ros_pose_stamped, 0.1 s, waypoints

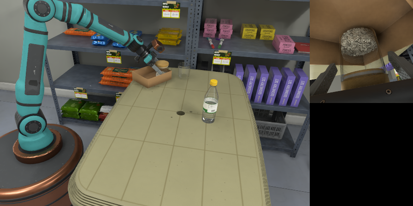R 852 -84 794, 57 -42 -71, 60 80 0, 106. Camera 54 -1248 1405, 46 71 -53, 84 -54 0
pose: {position: {x: 0.8524, y: -0.0842, z: 0.7937}, orientation: {x: 0.290, y: 0.877, z: -0.122, w: 0.362}}
gripper: {position: 0.1057}

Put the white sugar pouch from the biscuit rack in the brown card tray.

pose: {position: {x: 0.8489, y: -0.0819, z: 0.7981}, orientation: {x: 0.289, y: 0.876, z: -0.121, w: 0.366}}
